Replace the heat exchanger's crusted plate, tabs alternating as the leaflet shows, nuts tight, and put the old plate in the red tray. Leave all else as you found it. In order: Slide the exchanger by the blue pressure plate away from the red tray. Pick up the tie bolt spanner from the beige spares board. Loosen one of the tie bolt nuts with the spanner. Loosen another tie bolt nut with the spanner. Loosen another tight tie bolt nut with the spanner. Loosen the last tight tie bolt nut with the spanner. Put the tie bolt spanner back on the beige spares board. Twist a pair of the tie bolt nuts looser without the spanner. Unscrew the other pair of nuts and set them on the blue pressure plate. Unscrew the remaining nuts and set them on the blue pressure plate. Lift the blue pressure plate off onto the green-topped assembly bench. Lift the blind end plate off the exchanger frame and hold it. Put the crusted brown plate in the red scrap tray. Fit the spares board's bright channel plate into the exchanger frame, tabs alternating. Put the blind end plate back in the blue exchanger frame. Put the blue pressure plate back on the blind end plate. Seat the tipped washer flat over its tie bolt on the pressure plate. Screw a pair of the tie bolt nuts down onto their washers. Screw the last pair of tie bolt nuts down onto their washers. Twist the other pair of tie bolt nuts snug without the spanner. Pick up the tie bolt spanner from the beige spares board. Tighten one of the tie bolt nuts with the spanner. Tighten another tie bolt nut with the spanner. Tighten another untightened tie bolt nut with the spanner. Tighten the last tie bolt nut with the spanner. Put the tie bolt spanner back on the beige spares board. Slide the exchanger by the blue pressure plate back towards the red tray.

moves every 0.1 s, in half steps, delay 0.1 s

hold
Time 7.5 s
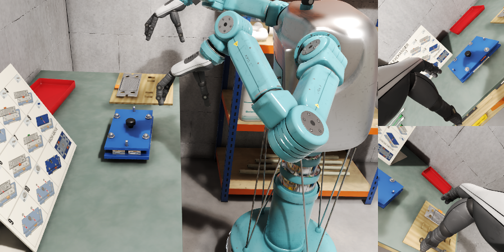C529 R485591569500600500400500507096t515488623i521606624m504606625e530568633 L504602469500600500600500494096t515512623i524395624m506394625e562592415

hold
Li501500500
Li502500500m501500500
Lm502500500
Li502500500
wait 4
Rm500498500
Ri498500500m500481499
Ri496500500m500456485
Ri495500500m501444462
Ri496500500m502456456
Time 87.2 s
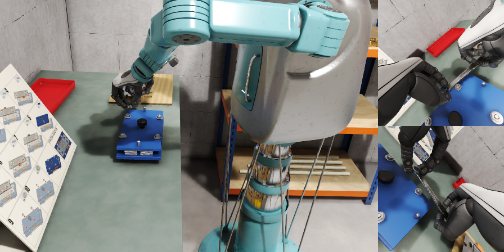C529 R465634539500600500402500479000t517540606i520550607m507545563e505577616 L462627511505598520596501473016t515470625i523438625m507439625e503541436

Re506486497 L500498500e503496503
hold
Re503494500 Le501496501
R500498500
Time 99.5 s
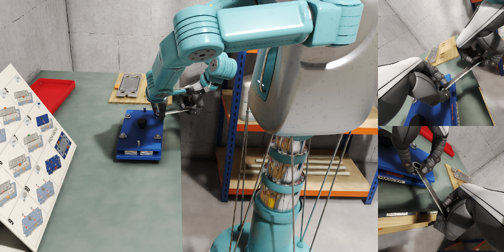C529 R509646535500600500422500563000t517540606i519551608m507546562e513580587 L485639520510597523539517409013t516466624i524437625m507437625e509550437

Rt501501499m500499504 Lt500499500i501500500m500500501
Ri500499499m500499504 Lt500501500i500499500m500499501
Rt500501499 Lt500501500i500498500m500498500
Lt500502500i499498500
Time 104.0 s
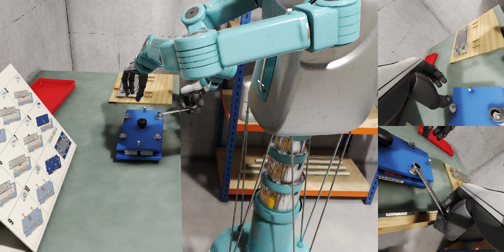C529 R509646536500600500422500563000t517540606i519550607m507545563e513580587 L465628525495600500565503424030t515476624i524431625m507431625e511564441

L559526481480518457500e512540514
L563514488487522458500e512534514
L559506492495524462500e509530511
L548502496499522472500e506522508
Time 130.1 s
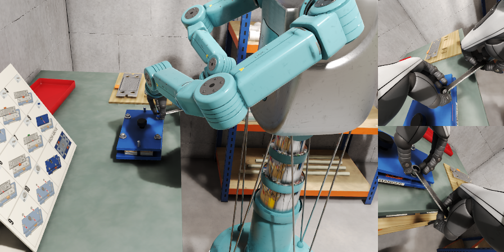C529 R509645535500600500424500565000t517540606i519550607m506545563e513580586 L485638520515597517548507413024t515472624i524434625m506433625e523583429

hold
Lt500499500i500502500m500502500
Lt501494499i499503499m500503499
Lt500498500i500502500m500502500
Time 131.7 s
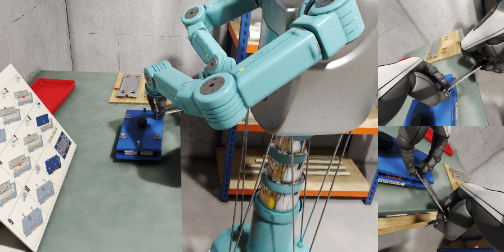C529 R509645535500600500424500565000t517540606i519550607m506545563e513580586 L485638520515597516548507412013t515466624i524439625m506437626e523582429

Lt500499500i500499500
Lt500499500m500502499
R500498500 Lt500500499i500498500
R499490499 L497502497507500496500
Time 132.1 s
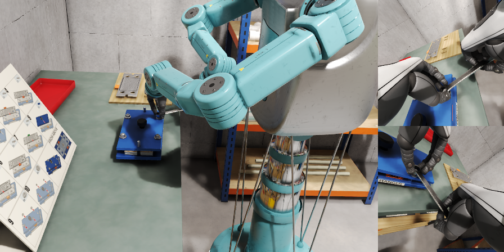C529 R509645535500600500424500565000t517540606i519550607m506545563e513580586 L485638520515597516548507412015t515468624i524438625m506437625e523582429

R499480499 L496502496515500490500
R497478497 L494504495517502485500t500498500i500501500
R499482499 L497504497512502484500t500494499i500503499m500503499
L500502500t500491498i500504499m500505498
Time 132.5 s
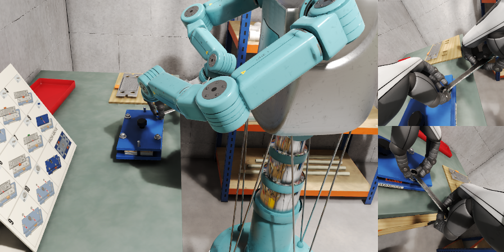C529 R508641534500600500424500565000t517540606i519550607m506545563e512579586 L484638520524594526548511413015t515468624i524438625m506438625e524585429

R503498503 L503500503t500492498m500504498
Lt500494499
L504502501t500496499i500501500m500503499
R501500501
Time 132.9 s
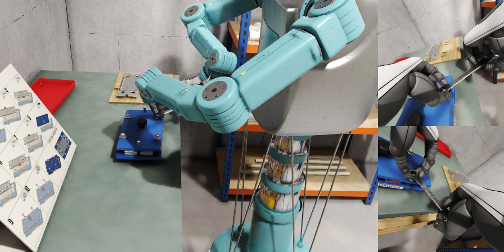C529 R509641535500600500424500565000t517540606i519550607m506545563e512579586 L484638520525593526548511413014t515468624i524439625m506438625e524585429

Lt501497499i499500500m500502500
Lt501498500
Lt501499500m500501500
Li501500500
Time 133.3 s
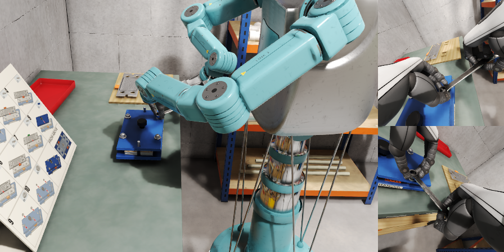C529 R509641535500600500424500565000t517540606i519550607m506545563e512579587 L484638520525593526548511413015t515468624i523438625m506438625e524585429

R499498501500498500500 L501500501497500497500t500499500
R497498503500496500500 L500500503494498495500i501499500
R496500504 L497500503491496495500t501500500
R499500504500498500500 L497500503
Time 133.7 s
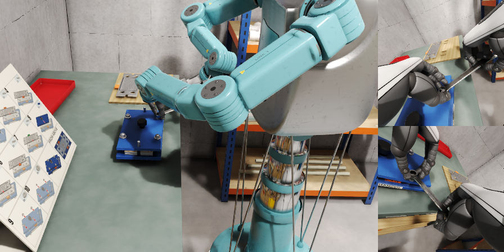C529 R508641535500600500423500563000t517540606i519550607m506545563e512579587 L485638520528593523549507413016t515469624i524438625m506438625e523584430

hold
R501500499 L500500500500502500500t500499500
R501500496500502500500
hold
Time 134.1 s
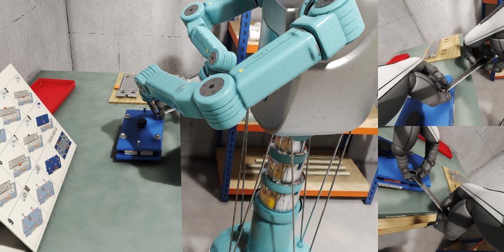C529 R508641535500600500423500563000t517540606i519550607m506545563e512579587 L484638521528593522549506413017t515469625i524437625m506438625e523584431

hold
hold
R501502499500502500500 L500502500502502504500t500499500m500501500
R500506497 L501502499500502508500t500500499m500501500
R500510497 L500500497493500510500t500501500i500499500m500499500
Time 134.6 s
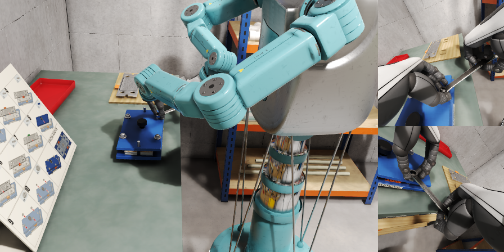C529 R509641535500600500423500564000t517540606i519550607m506545563e512579587 L484639521527594522548507413017t515470625i524437625m506438625e523584430

R499514499 L500498497489500512500t500502500i500498500m500498500
R499514499e498500496 L500498500486500512500t500503500i500497500m500497500e487480499
R500514497 L501498501488498510500t500504500i500496500m500496500
L500498503493498507500i500498500
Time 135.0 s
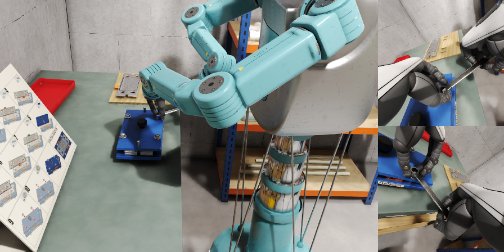C529 R508644534500600500423500564000t517540606i519550607m506545563e512580586 L484639520519597515548504412021t515472625i524435625m506436625e521581430

R500504500 Lt500501500
hold
hold
hold
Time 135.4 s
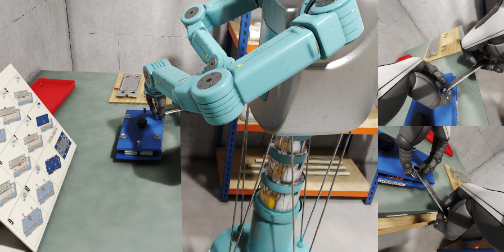C529 R508645534500600500423500564000t517540606i519550607m506545563e512580586 L484638520517598513548504413025t515474624i524433625m506433625e521581430

Lt500495500i500505500m500505500
Lt500494499i499502500m500503499
Lt500497500i500502500m500502500
Lt500497499i499502499m500502499
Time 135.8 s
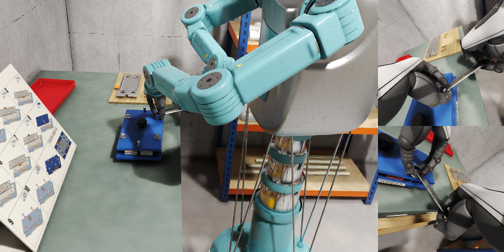C529 R508645534500600500423500564000t517540606i519550607m506545563e512580586 L484638520517598513548504413018t515469624i524436625m506436625e521581430

Lt501491497i499505498m500505498
Lt502484495i499509498m500509497
Lt502483495i499508498
Lt501484495m499509497
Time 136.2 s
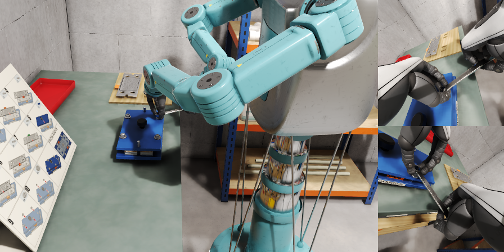C529 R508645534500600500423500564000t517540606i519550607m506545563e512580586 L484638520517598513548504413013t516466623i524439625m507438625e521581430

Lt501485496
Lt501489496i499505498m499507497
Lt500492498i500504499m500505498
Lt500494498i500503499m500504498
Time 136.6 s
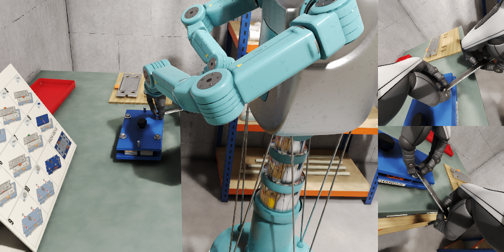C529 R508645534500600500423500564000t517540606i519550607m506545563e512580586 L484638520517598513548504413013t515466624i523439625m506438625e521581430

Lt500496499i500502500m500503499
R500498500 Lt500497499i500501500
R500496500 L500498500t500497499m500502499
R500490500 L500492500t500498499
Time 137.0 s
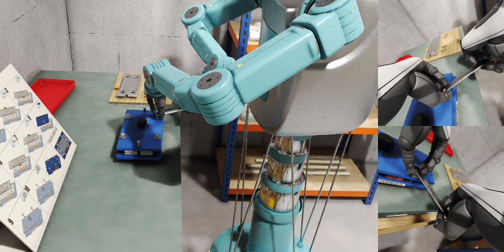C529 R508645534500600500423500564000t517540606i519550607m506545563e512580586 L484638520517598513548504413014t515468624i524439625m506438625e521581430

R500484500 L500486500i499500500
R500480500 L500480500
R500476500 L500474500t500494499i499502499m500503499
R500472500 L500472500t501492498i500503499m500504499
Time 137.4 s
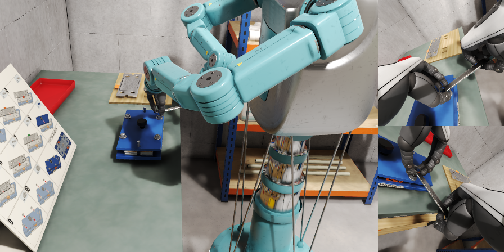C529 R508641534500600500423500564000t517540606i519550607m506545563e512579586 L484634520517598513548504413015t515468624i523439625m507438625e520579429

R500480500e493486499 L500480500t501491498i500504499
hold
Lt500493498m499505498
Lt500494498i500503499m499504498
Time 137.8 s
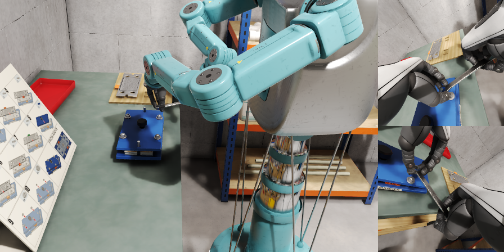C529 R508638534500600500423500564000t517540606i519550607m506545563e511577586 L484632520517598513548504413013t515467624i524439625m507438625e520578429

Lt500496499i500502499
Lt500497500i500501500m500503499 B500503496
B500514486
Lt500495499 B499528471
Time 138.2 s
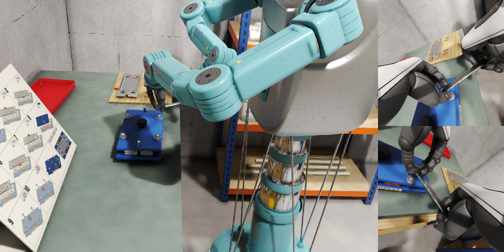C529 R509639534500600500425500566000t517540606i519550607m506545563e512577585 L484632520517598513547503412015t515468624i524439625m506438625e518578428

Li500502500 B499542457
Lt500497499 B499552446
L500500497m500502499 B499558439
Lt500498500i500501500 B500560437
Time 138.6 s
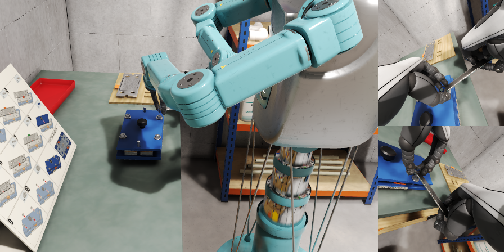C529 R513638525500600500435500576000t517540606i519550607m506545563e525577576 L487632515519598510533504406015t515468624i524439625m506438625e507578419

Lt500498500m500502500 B500557440
Lt500499500m500501500 B500551446
B499541456
Li500500499 B499528470
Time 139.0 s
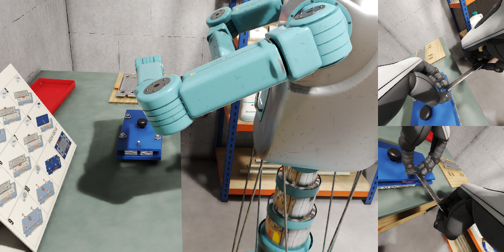C529 R516638515500600500449500586000t517540606i519550607m506545563e536577563 L489632509520598507517504402015t515469625i524439626m506438626e493578412

B499513486
hold
hold
hold
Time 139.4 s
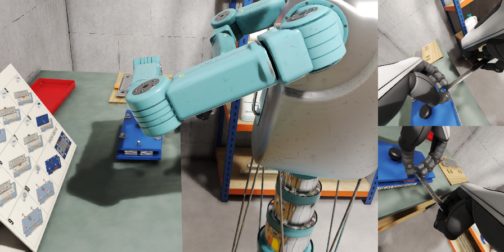C529 R517639514500600500451500587000t517540606i519550607m506545563e537577561 L489632509520598507514504401016t515469625i524439625m506438626e490578411

hold
hold
hold
R492502514500510500500 L489504523503510497500
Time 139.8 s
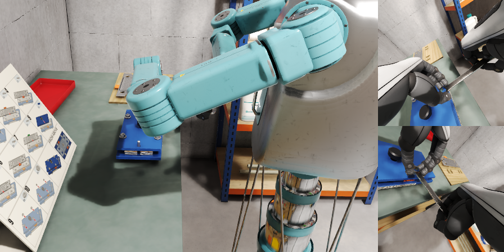C529 R517638514500600500451500587000t517540606i519550607m506545563e537577561 L489632509520598507515504401016t515469625i524439625m506438626e490578411

R481504526500518500500 L479508543505518494500
R477504533499522501500 L472512556505522494500
R480506533499520501500 L475512553507522496500
R488508519500514500500 L485516533505514494500
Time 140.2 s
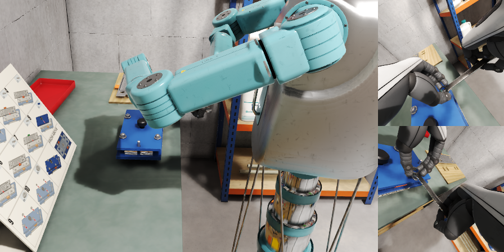C529 R513639520500600500463500593000t517540606i519550607m506545563e539577564 L485634519525596507500507400016t515469625i524439625m506438626e492579424

R495512506 L493520510503506491500
R499512499 L497520500
R500510500 L497514500501500496500
L500508500
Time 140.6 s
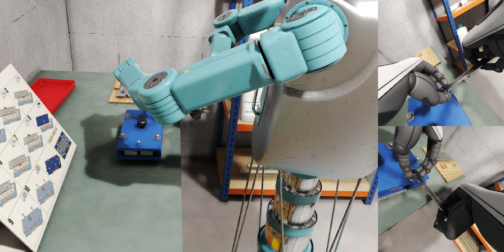C529 R512642521500600500466500594000t517540606i519550607m506545563e540578564 L484638520530595508498509400016t515469625i524439625m506438626e494581429

hold
hold
R499496499 L499502501494502495500
R499492499500502500500 L497504503491502489500
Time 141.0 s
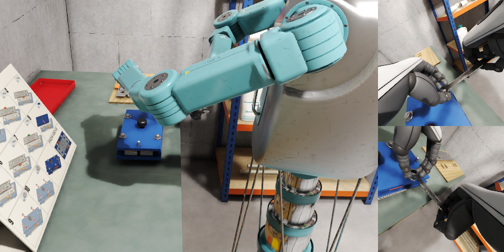C529 R512642520500600500466500594000t517540606i519550607m506545563e540578564 L484638520532595506498507400016t515469625i524439625m506438626e495581430

R502494504500500500500 L500504503493498490500
R504498507500496500500 L506502503497496497500
R504502498500502500500 L506502500499504501500
R502504489500510500500 L504500498500510506500
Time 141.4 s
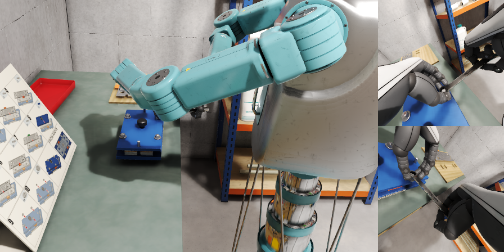C529 R513641521500600500466500594000t517540606i519550607m506545563e540578565 L485639521535594503498504400016t515469625i524439625m506438625e495581432

R503512494500504500500t501506497i501495497 L503500500500502511500
R502516507500494500500t501504498i501497498e503496506 L503502500499492516500
R502518504500496500500e500498503 L503502500499496516500
R501516496500504500500m500500501 L503502500500504514500
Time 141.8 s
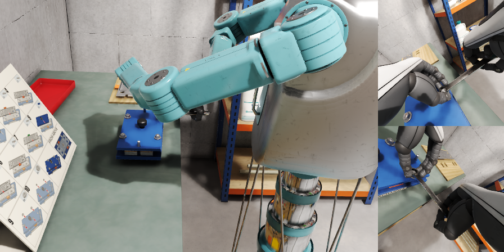C529 R513644521500600500466500594000t517540606i520551607m506545563e540579564 L485639521526596503498504400016t515469625i524439625m506438626e494580430

R500514494500504500500i500496498 L501504499500504511500
R499508499500500500500 L500502500500500508500
R500504503 L500500500500498503500
R500502503500498500500m500500499
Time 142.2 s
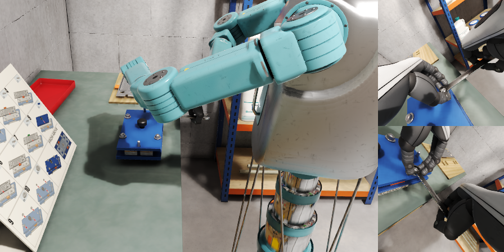C529 R513646520500600500468500595000t517540606i519551607m506545563e540580563 L485639521521598503497504400016t515469625i524439625m506438626e494580429

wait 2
Rt501505497
Ri501495497 Lt500499500m500501500
Lt500501500m500501500
Li500499500m500499500
Lt500502500i500498500m500498500
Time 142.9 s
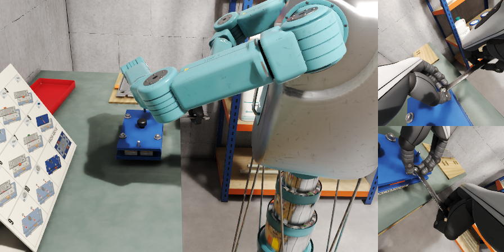C529 R513646520500600500467500594000t517540606i519550607m507545562e540580563 L485639521521598503497504400017t515470625i524438625m506438626e494580429

Rt501506497 Lt500503500i500497500m500497500
Lt500503500i500496500m500496500
Lt500508500i500491501m500491500
Lt500509500i500490501m500490500
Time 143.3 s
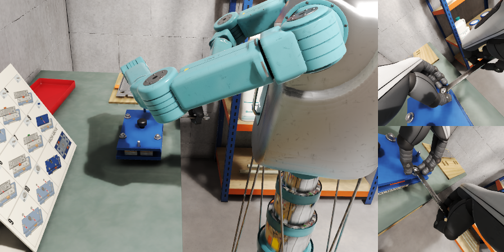C529 R513646520500600500467500594000t517540606i519551607m507545562e540580563 L485639520521598503497504400025t515473625i524434625m506433626e494580429

Ri501494497
hold
hold
Ri501494496
Rt501507496
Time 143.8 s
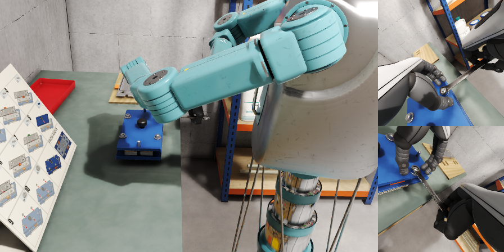C529 R513646520500600500467500594000t517540606i519550607m507545562e540580563 L485639520521598503497504400040t515481625i524426626m506425626e494580429

hold
Rt502507496
L500498500
L500490500
L500480500
L487466482507508507500
L466450452520520516500e481486436
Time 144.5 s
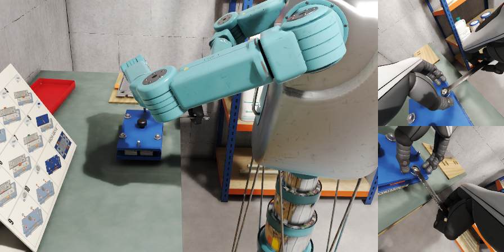C529 R513646520500600500467500594000t517540606i519550607m507545562e540580563 L485637520521598503496504400040t515481625i524426626m506425626e492579426

L448456427530530520500e489498413
L441484417536534520500e505518419
L453514436529528516500
L475530468516514509500
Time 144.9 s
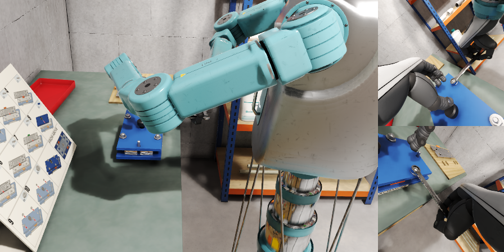C529 R513646520500600500467500594000t517540606i519550607m507545562e540580563 L474631506509597521475523406040t515481625i524426626m506425626e492581411

R500500500 L496534493
L500534500500502500500
L500526500
hold
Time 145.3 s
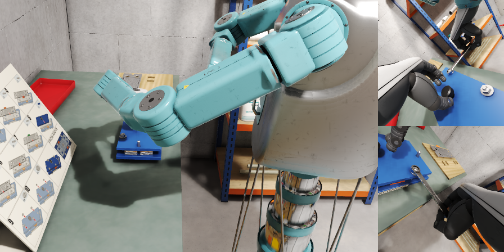C529 R513646520500600500467500594000t517540606i519550607m507545562e540580563 L472637505508596525470526408040t515481625i524426626m506425626e494584412

hold
hold
Lt500493500i500506500m500506500
hold
Lt500493500i500507500m500506500
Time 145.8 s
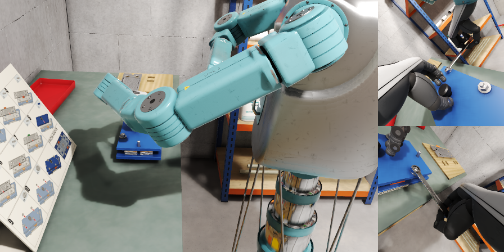C529 R513646520500600500467500594000t517540606i519550607m507545562e540580563 L472638505508597525470526408035t515478625i524429626m506428626e494585412

Lt500499500i500507500m500506500
Li500506500m500506500
Li500507499m500506499
Lt501490498i499505499
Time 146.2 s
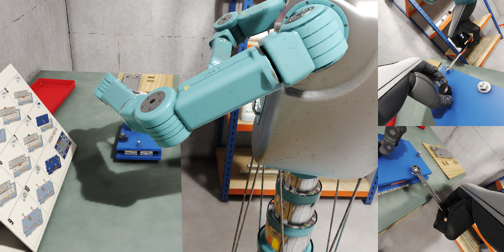C529 R513646520500600500467500594000t517540606i519550607m507545562e540580563 L472638505508597525470526408027t515477625i524435626m506434626e494585412

Lt503474492i498511496m499509495
Lt504460484i497517493m499516492
Lt505458481i496520492m499518491
Lm499519491
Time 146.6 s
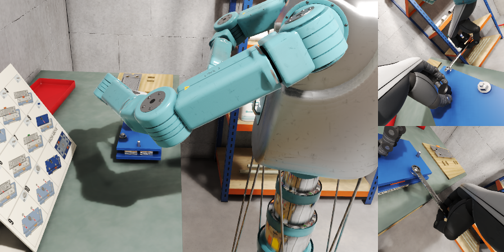C529 R513646520500600500467500594000t517540606i519550607m507545562e540580563 L472638504508597524470526408021t515473624i524437625m506435625e494585412

L500500503i496520492
Li497521492
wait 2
L500502503
L500506503
L500512503
L501514499
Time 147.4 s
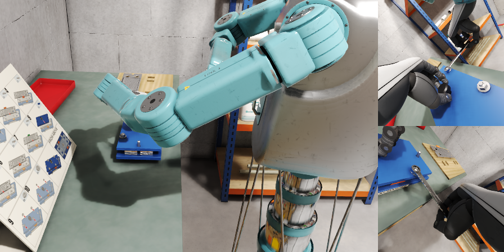C529 R513646520500600500467500594000t517540606i519550607m507545562e540580563 L472638504508597524470526408020t515472624i526437625m505436625e494585412

L504514493
L505514489
hold
Lt504463483i494522491m501521490
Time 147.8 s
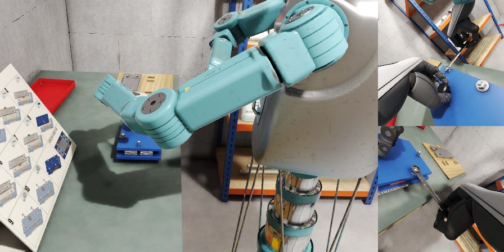C529 R513646521500600500467500594000t517540606i519550607m507545562e540580563 L472639504507596525470527408020t515470623i526437626m504434625e495585411

L504512493
hold
R499500501500498500500
R497500509500490500500
R496502519500482500500
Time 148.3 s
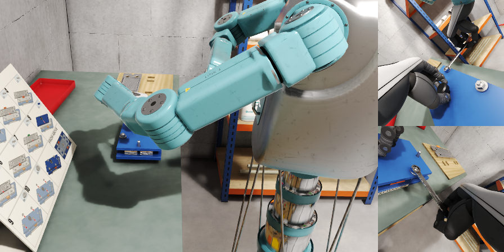C529 R513646521500600500464500593000t517540606i519550607m507545562e541579564 L472639504508596526470527408020t514470623i524436626m504434625e495585411

R495504526500476500500
R494504527500474500500
R492502529500470500500
R492500531500466500500
